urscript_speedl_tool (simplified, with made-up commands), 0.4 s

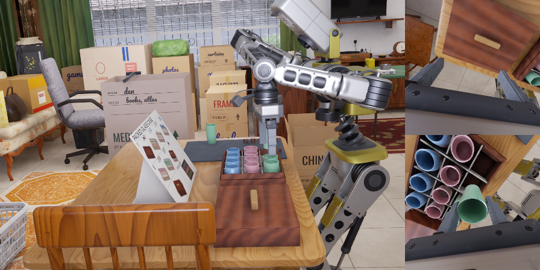R 225 408 1647, 0 100 0, 77 0 64, 52. L 158 342 1193, 0 100 0, -6 0 100, 110. Base. Camera 1354, -2 25 97, 100 6 0

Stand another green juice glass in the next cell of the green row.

right: speedl(in_tool([0.002, 0.002, 0.031, 0.00, 0.00, 0.00]), a=5)
right: rq_move(154)
left: speedl(in_tool([0.000, 0.000, 0.000, 0.00, 0.00, 0.00]), a=5)
left: rq_move(0)
set_base([0.000, 0.000, 0.000])
